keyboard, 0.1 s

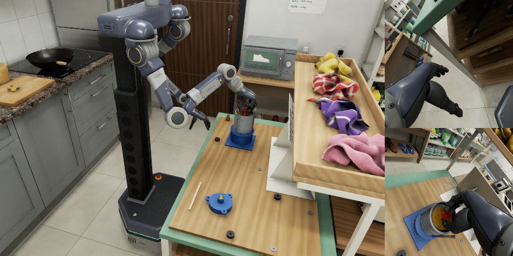R 267 650 1217, 1 100 0, 98 -1 20, 20, tips 14 29 124, 25 63 125, 7 65 126, -10 40 59, -21 40 53. L 63 986 1573, 0 100 0, -100 0 1, 96, tips 15 12 123, 21 -106 124, 4 -106 125, -13 -107 122, -28 -104 102. Base. Camera 1655, 1 53 85, 100 -2 0

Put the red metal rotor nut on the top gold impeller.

R> q8 thumb -1 -3 1 index 0 2 0 middle 0 2 1
